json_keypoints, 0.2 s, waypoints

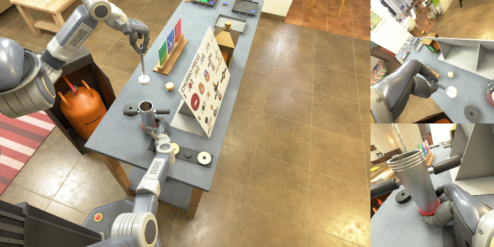R 351 340 19, -48 61 -63, 76 64 4, 59, tips 16 12 124, 23 87 128, 7 86 126, -10 43 56, -22 42 51. L 385 512 305, 0 0 -100, -92 -38 0, 2, tips 15 -35 124, 24 -52 126, 6 -53 125, -10 -42 56, -22 -42 51. Base. Camera 309 -202 874, 19 50 -84, 95 -31 3
{"right": {"points": [408.9, 267.4, 94.4, 320.5, 314.9, 17.7, 381.0, 366.0, 20.5], "thumb": [15.9, 12.3, 124.4], "index": [23.2, 87.3, 127.7], "middle": [6.8, 85.9, 125.8], "ring": [-10.2, 42.8, 56.0], "little": [-21.9, 41.6, 50.8]}, "left": {"points": [385.3, 511.5, 424.6, 375.0, 507.5, 304.6, 395.6, 516.0, 304.6], "thumb": [15.4, -35.1, 123.9], "index": [23.9, -51.7, 125.9], "middle": [5.6, -53.1, 125.0], "ring": [-10.1, -42.1, 56.3], "little": [-21.8, -41.6, 50.9]}, "base": [0.0, 0.0, 0.000]}

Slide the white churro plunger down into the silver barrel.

{"right": {"points": [407.8, 266.7, 95.3, 326.3, 319.9, 18.2, 375.4, 360.7, 20.9], "thumb": [17.3, 48.4, 115.4], "index": [21.9, 78.3, 127.8], "middle": [6.1, 57.2, 118.7], "ring": [-10.6, 42.3, 55.7], "little": [-21.2, 40.8, 51.5]}, "left": {"points": [373.4, 459.5, 448.9, 363.8, 456.3, 328.9, 382.7, 463.0, 328.9], "thumb": [17.9, -46.4, 120.2], "index": [21.6, -44.0, 122.9], "middle": [5.5, -48.5, 122.9], "ring": [-9.5, -41.0, 57.4], "little": [-21.4, -41.6, 50.7]}, "base": [0.2, 0.4, -0.001]}
